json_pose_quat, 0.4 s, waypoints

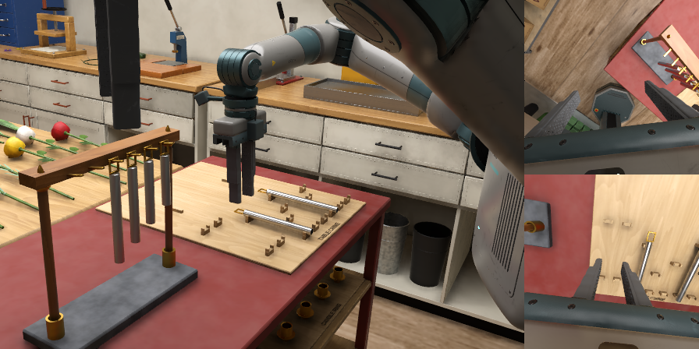R 538 -294 115, -5 3 -100, -44 -90 0, 38. L 620 205 418, 0 0 -100, 42 -91 0, 128. Base. Camera 431 755 550, 6 -94 -35, -100 -8 5
{"right": {"position": [0.538, -0.294, 0.115], "rotation": [0.007, -0.974, 0.223, 0.027], "gripper": 0.038}, "left": {"position": [0.620, 0.205, 0.418], "rotation": [0.002, 0.976, 0.216, 0.000], "gripper": 0.128}, "base": [0.000, 0.000, 0.000]}

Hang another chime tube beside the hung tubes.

{"right": {"position": [0.521, -0.378, 0.084], "rotation": [0.039, -0.958, 0.220, 0.179]}}
